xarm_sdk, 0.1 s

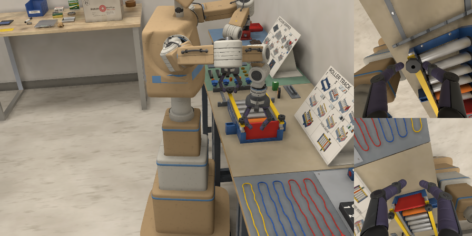R 342 -328 185, 0 0 -100, -98 17 0, 28, tips 0 -23 146, 0 22 147. L 244 137 118, 0 0 -100, 98 -19 0, 40, tips 0 29 146, 0 -28 147. Base. Camera 208 -1647 995, -12 86 -50, 99 11 -5
right.set_servo_cartesian([341.7, -327.5, 185.1, -180.0, 0.1, -100.0])
right.set_gripper_position(186)
right.move_thumb(0.0, -22.5, 145.8)
right.move_index(0.0, 21.7, 146.7)
left.set_servo_cartesian([243.6, 137.2, 118.3, 179.9, 0.2, 78.9])
left.set_gripper_position(272)
left.move_thumb(0.0, 29.1, 145.7)
left.move_index(0.0, -27.9, 146.5)
base.move(0.0, 0.0, 0.0)

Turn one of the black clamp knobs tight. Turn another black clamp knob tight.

right.set_servo_cartesian([338.2, -315.0, 182.8, -180.0, 0.2, -90.4])
right.set_gripper_position(290)
right.move_thumb(0.0, -30.2, 145.8)
right.move_index(0.0, 29.5, 146.7)
left.set_servo_cartesian([244.2, 137.5, 118.2, 180.0, 0.1, 97.0])
left.set_gripper_position(290)
left.move_thumb(0.0, 30.1, 145.7)
left.move_index(0.0, -29.8, 146.5)
